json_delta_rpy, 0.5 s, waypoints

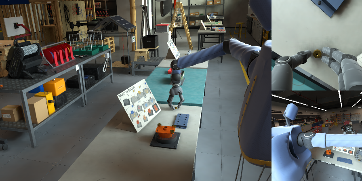R 608 -803 24, 0 0 -100, 82 58 0, 31, tips 0 -27 177, 15 26 178, -15 26 178. Base. Camera 282 1134 871, 31 -89 -33, -95 -31 -5

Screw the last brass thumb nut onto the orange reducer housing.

{"arm": {"position": {"x": 0.5, "y": 0.3, "z": -3.8}, "rotation": {"roll": 0.0, "pitch": -0.1, "yaw": 0.0}, "grip": 0.04, "thumb": {"thumb_x": 0.0, "thumb_y": 11.9, "thumb_z": 0.0}, "index": {"index_x": 0.0, "index_y": -12.3, "index_z": -0.3}, "middle": {"middle_x": 0.0, "middle_y": -12.1, "middle_z": 0.0}}}
